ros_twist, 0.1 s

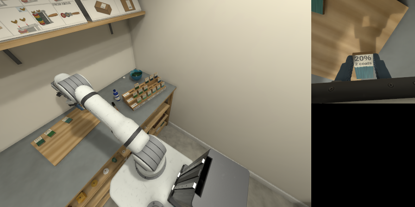R 745 -6 919, -11 -7 -99, 59 -81 -1, 39. Base. Camera -32 88 1574, 37 -53 -76, -82 -57 0

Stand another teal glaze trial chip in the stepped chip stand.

twist: {linear: {x: -0.093, y: -0.183, z: 0.216}, angular: {x: 0.61, y: -0.06, z: -0.12}}
gripper: {position: 0.000}
cmd_vel: {linear: {x: 0.000, y: 0.000}, angular: {z: 0.00}}
